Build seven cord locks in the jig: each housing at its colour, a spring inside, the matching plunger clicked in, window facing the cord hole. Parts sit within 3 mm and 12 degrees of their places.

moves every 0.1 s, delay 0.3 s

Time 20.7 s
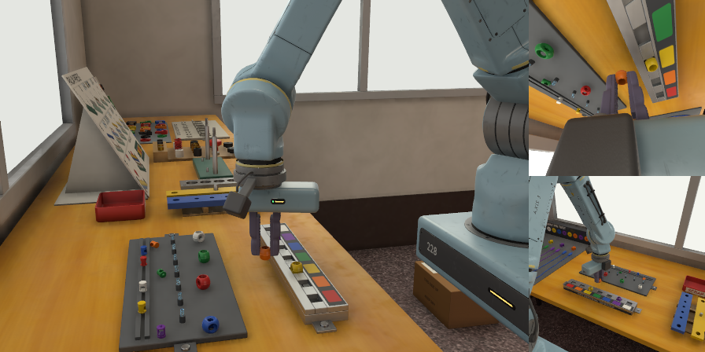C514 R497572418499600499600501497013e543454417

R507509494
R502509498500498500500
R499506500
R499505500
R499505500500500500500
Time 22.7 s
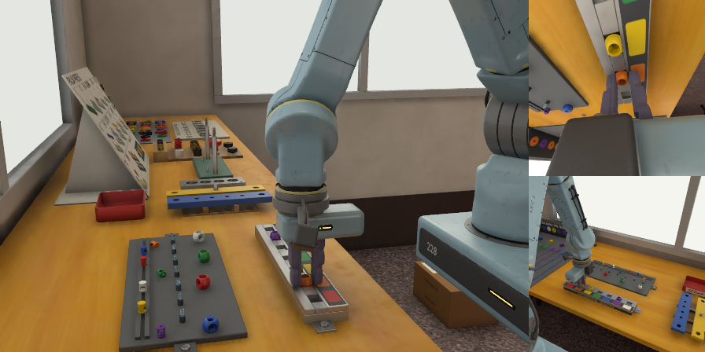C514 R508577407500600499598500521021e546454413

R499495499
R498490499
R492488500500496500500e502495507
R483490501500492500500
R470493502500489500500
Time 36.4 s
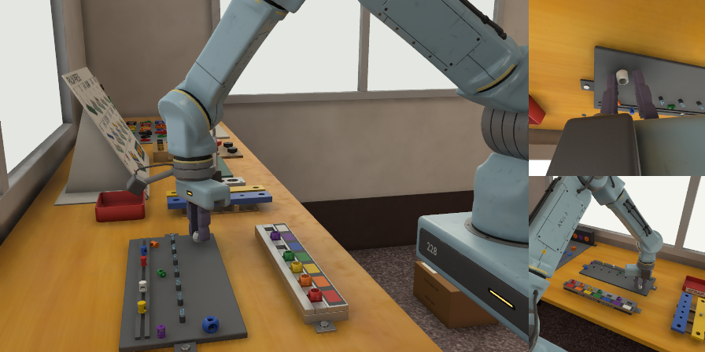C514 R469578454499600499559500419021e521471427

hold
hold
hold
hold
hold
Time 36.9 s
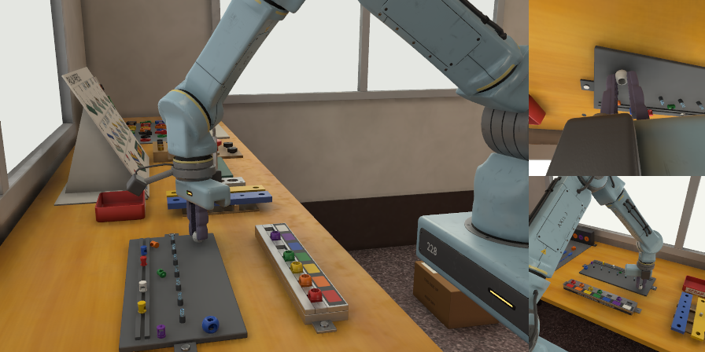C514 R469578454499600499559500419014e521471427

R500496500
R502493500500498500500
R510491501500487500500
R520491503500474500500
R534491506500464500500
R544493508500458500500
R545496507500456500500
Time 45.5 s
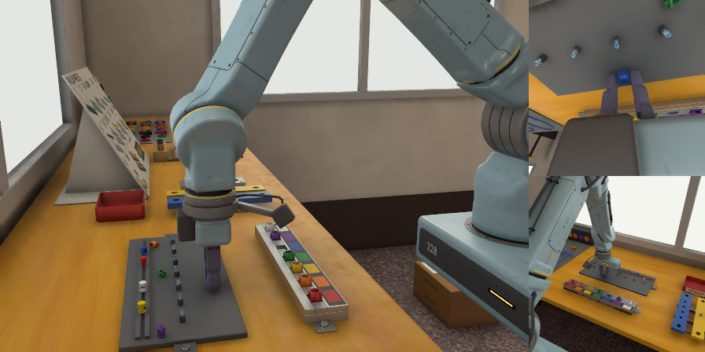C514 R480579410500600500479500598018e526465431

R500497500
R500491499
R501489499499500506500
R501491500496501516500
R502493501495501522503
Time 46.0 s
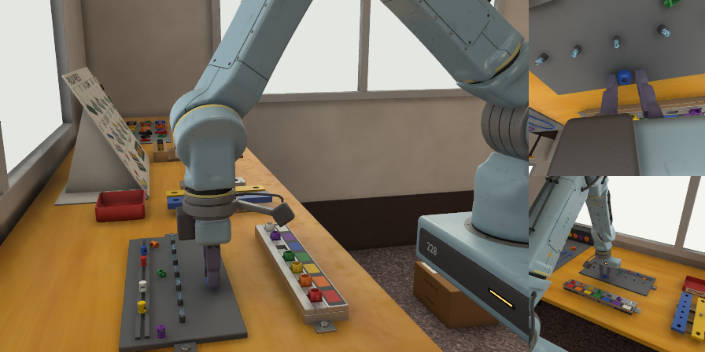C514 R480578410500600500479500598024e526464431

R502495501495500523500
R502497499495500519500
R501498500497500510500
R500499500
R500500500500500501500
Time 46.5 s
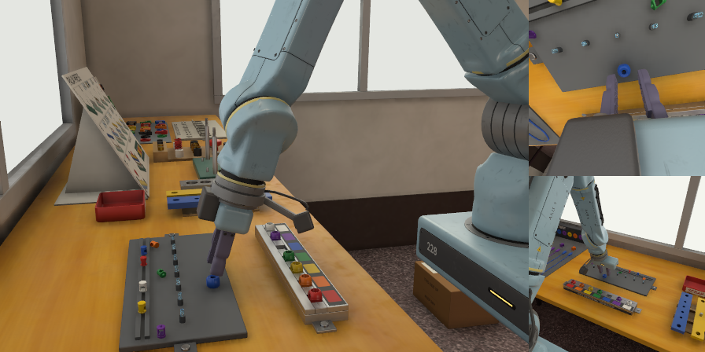C514 R481574410466594493479500598027e537456425

hold
hold
hold
hold
R500505500500499500500
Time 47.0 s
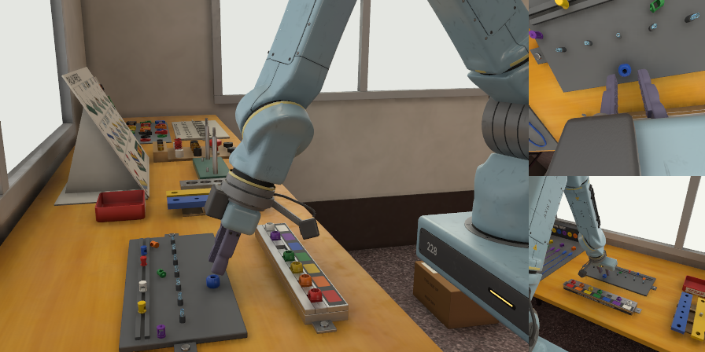C514 R481574410462592492479500598027e538456423

R500510500500498500500
R500513500
R500513501
R500509500
hold
R501500500
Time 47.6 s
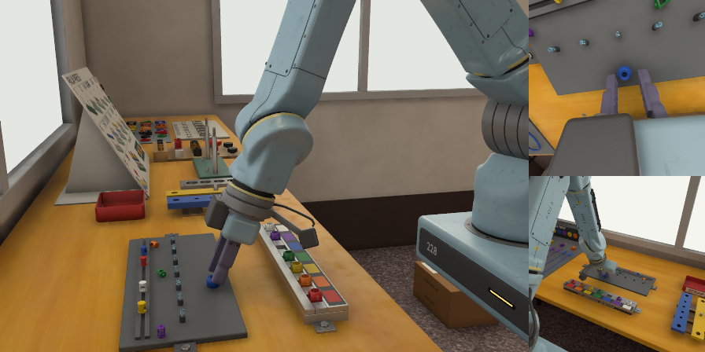C514 R481578410463592491478500597027e536458422

R500500500500500500473
R500500500
hold
hold
hold
hold
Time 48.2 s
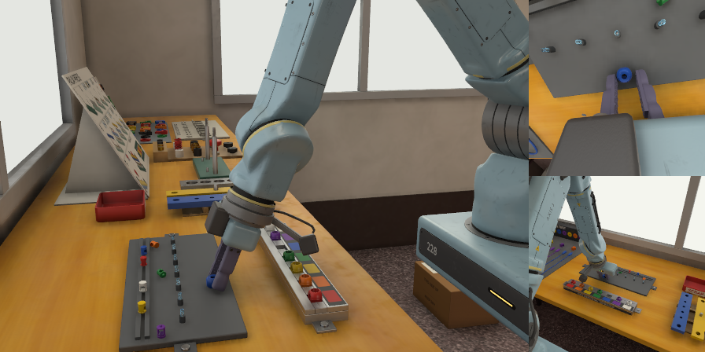C514 R481579410463592491478500597019e535459421

hold
hold
R500497500
R501494501501500498500
R504492504503500490500
R506491508504500482500
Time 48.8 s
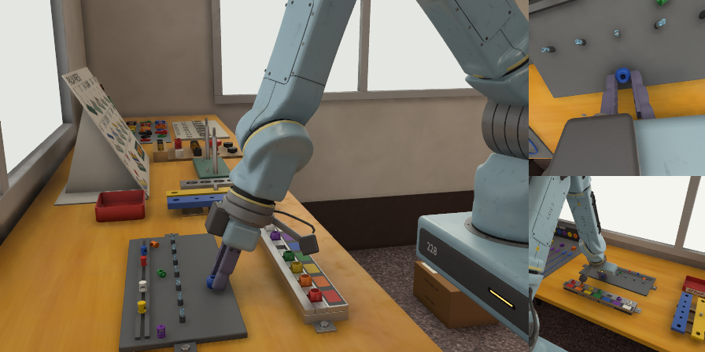C514 R481579410463592491478500597018e535459422

R509491513505500477500
R513492516506500475500
R515493517506500474500
R517494519506500472500
R518495521507501471500
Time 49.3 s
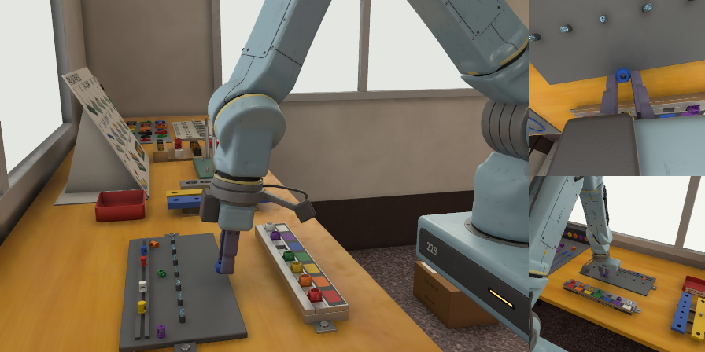C514 R485575414490599498478500598018e533457433

R519496522507501470500
R520497523508500467500
R520498523508500466500
R519499522508501466500
R519500522508501466500
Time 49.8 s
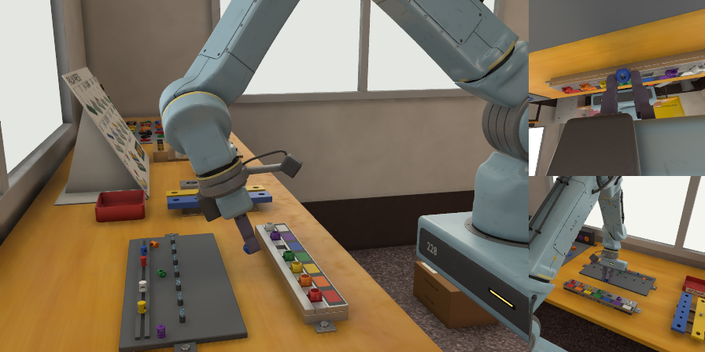C514 R496572426547587511478499598018e522467441

R514503517507500468500
R510505511506500471500
R505505506504500482500
R503503502502500493500
hold
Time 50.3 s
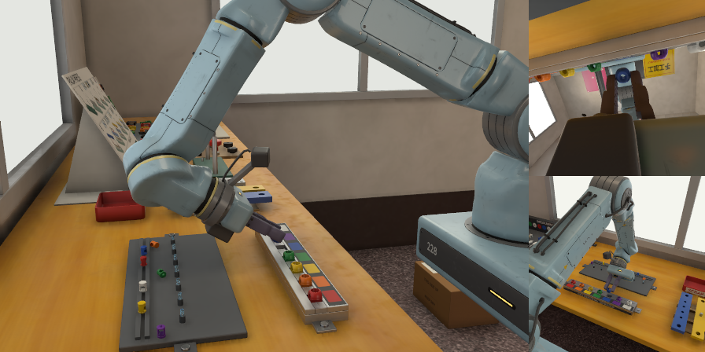C514 R503572435585549518479500598018e511483442

hold
hold
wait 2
R500500502
R500500502500500499500
hold
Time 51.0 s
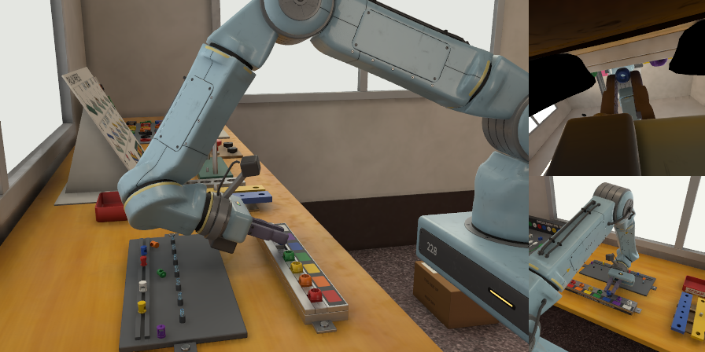C514 R504573436590539519480499598018e507490441

hold
hold
R500504500500498500500
R500507500500497499500
R500506499
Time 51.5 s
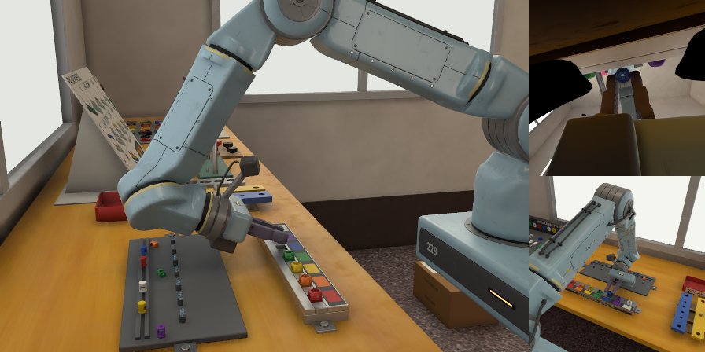C514 R504573437590538519480500598018e507490441

R500504500
hold
R499501500
hold
hold
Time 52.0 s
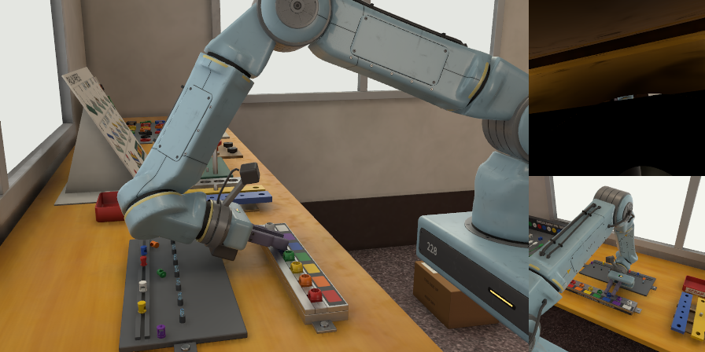C514 R504575437590537522477500597018e506493440

R500500500500500500510
R500500500500500500506
hold
hold
R500499500
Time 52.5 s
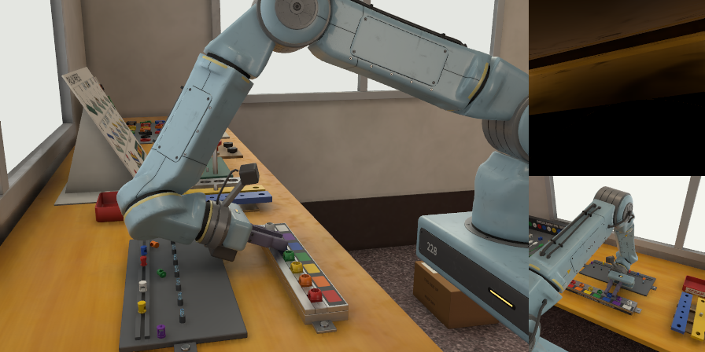C514 R504575436590537521477500597026e506493440

R500493500
R500487500
R500485500
R500488500
R501493500
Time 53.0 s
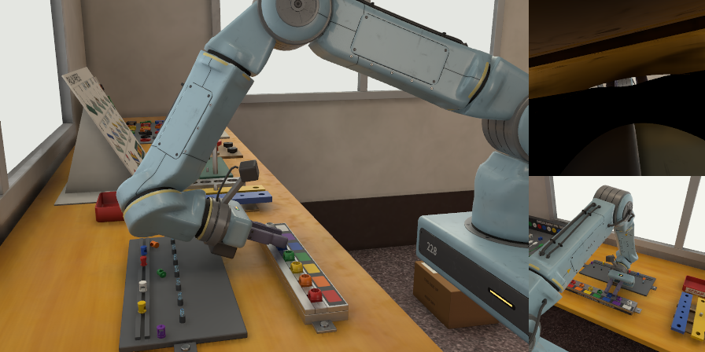C514 R504573436590537522477500597024e506492440

hold
hold
hold
R494497492504504508487
R488494482508508517500
R481495472511511522500
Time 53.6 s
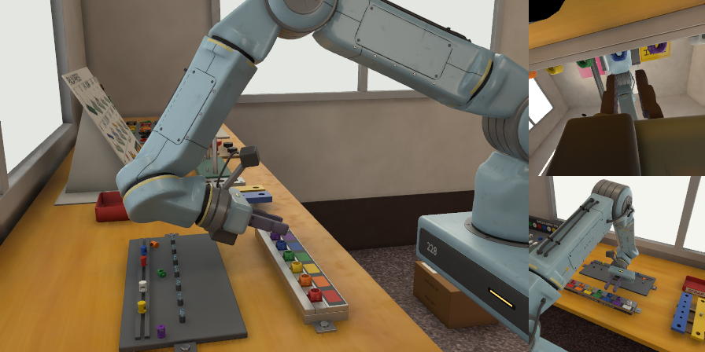C514 R504569436590537521477500597024e508488440

R476498465512514525500
R474501462511516526500
R473501461510519526500
R473503462508520524500
R473504461506522525500
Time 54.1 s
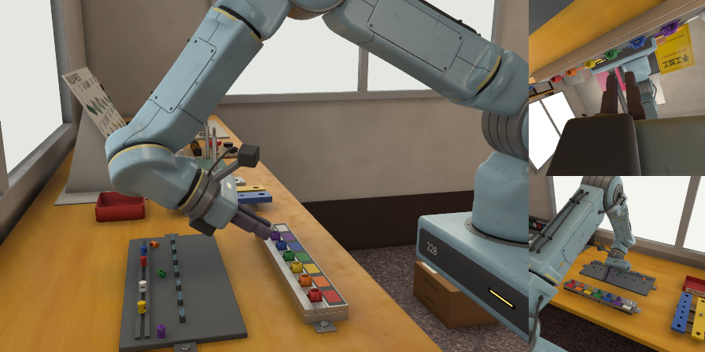C514 R495567423576564514500478598011e515479431

R474505461504523524500
R474506463503524522500
R476507466501525521500
R479508469499525521500
R485508478498522518500
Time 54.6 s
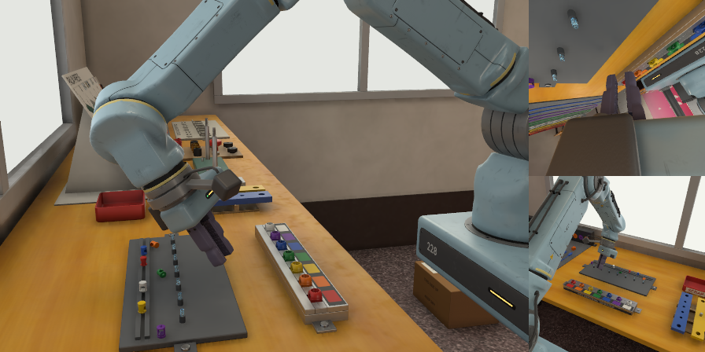C514 R482569404546589501544476587011e520475423

R490508486497519514500
R495505495498511508500
R499502499e501498503
hold
R501500501500500500500
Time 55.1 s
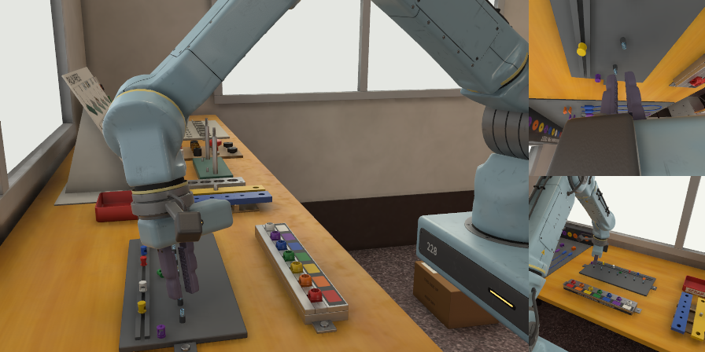C514 R472573390511599487581498559011e526471415

hold
R500501500
R500504500
R500508500
R500510500
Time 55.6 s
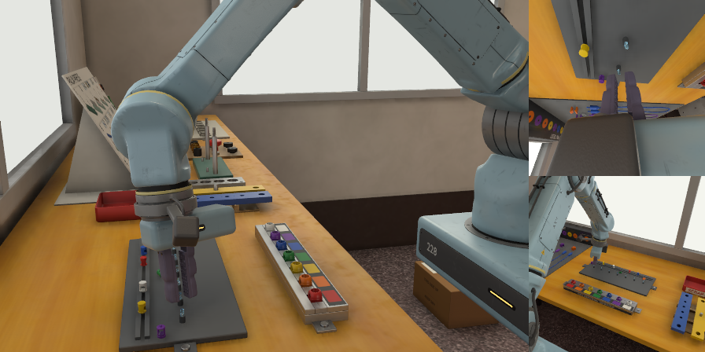C514 R472573390509599487582501557011e526471416

R500511500
hold
hold
R500500501
R500500500500500500489
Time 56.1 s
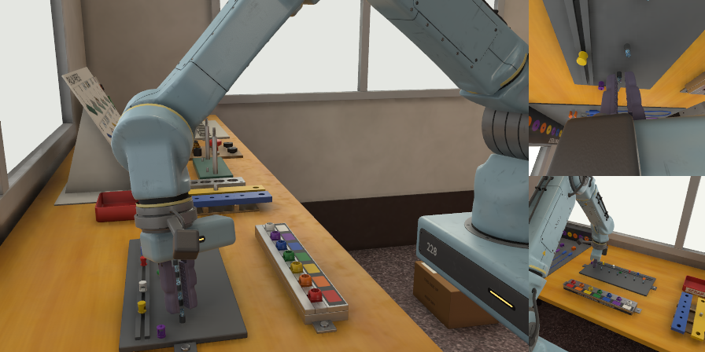C514 R471578390509599487582500557011e524473415

R500500500
hold
hold
hold
hold
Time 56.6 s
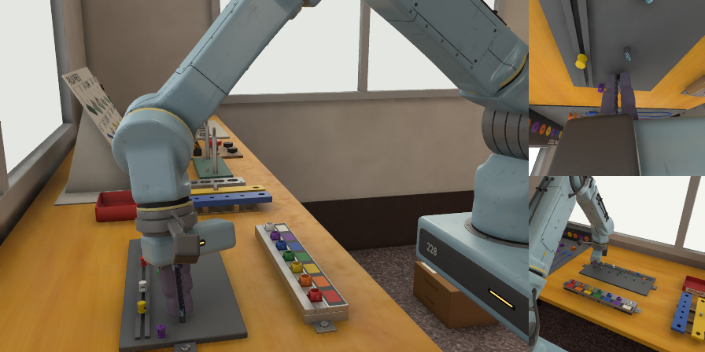C514 R471578390509599487582500557004e524473415

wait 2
R500496500
R502492500
R510489502500502500500
R520489505500504500500
R533489508500505500500
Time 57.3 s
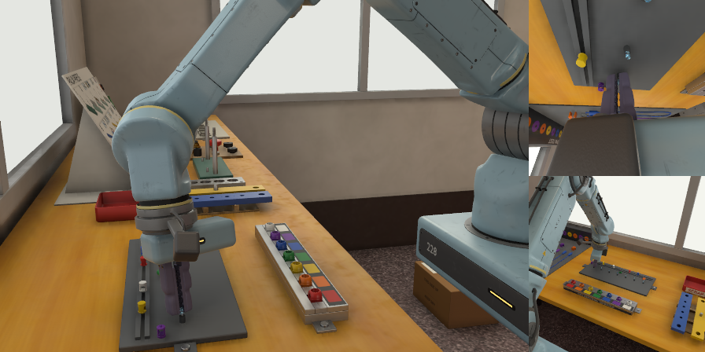C514 R472576390509599487582500557004e525472415

R544490510500505500500
R549493511500506500500
R551495512500506500500
R546498511500505500500
R541501509501506499500
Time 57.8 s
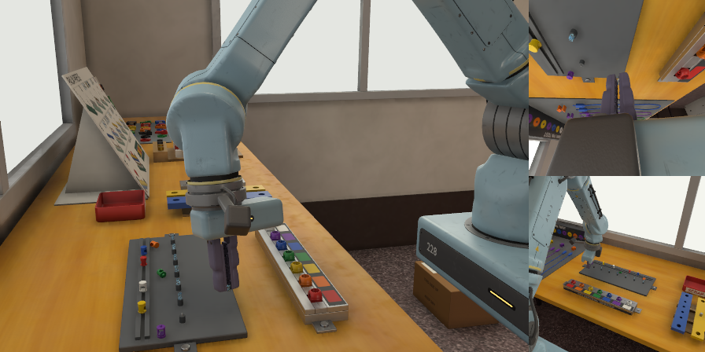C514 R491571394507599485587501549004e537459418

R530504507501505499500
R519506505500504500508
R509507502
R503507500
R500506500
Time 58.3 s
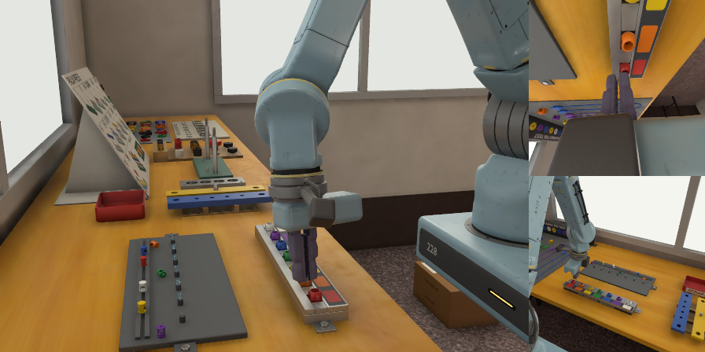C514 R510572398505599485592501540004e545452420

R499504500
hold
hold
hold
hold
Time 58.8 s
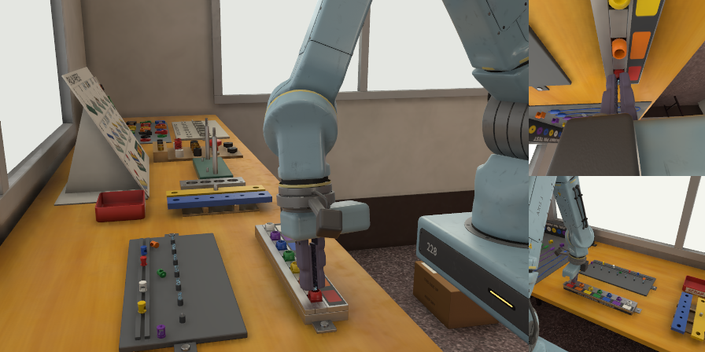C514 R511575398505599485592501539005e544453420

R500500501500500500510
R500500501500500500505
hold
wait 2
R500498500
R499495500
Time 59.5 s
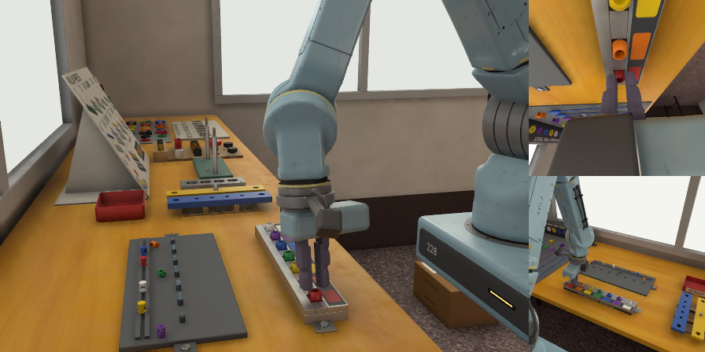C514 R511575399505599485592501539011e544453420

R492492500
R483491500500499500500
R472493500500497500500
R463495501500497500500
R459498501500497500500
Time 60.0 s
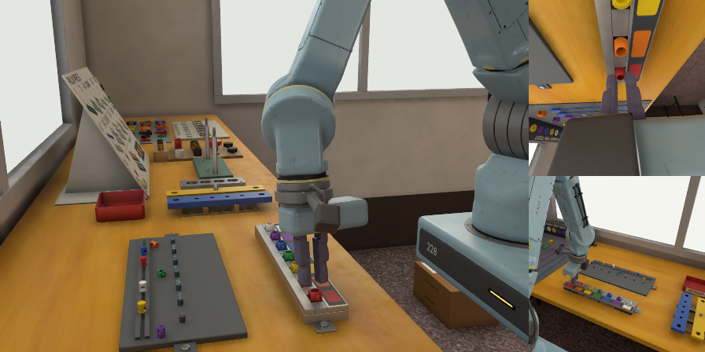C514 R509573399505599485592501539011e545452420

R458499501500497500500
R457501501500498500500
R458502502500498500500
R461504501500497500500
R468505501500497500500
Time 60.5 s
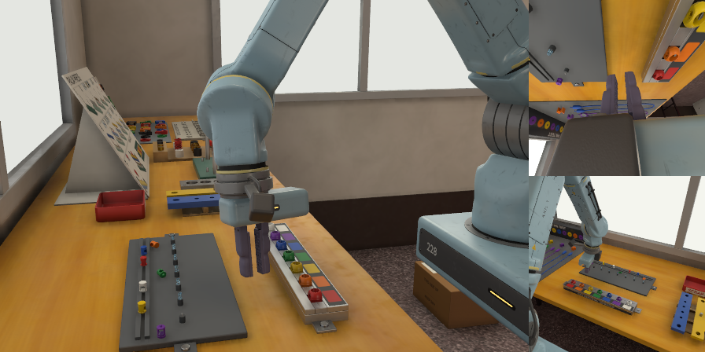C514 R490570399506599486590501544011e537458420

R476507500500498501500
R484507500500498501500
R493504500
hold
R500500500
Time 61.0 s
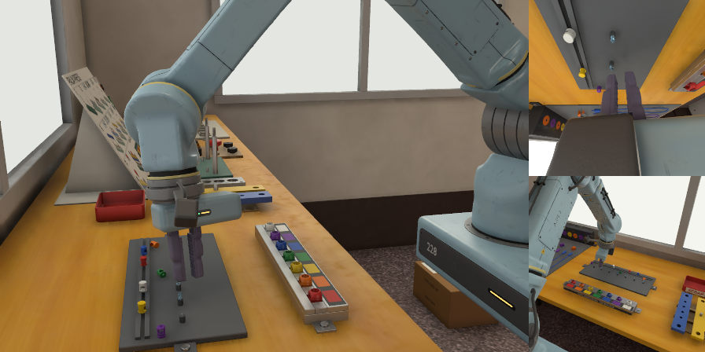C514 R470573400507599486587500549011e526469420

hold
R500501500
R500504500
R500507500
R500510500
R501510500
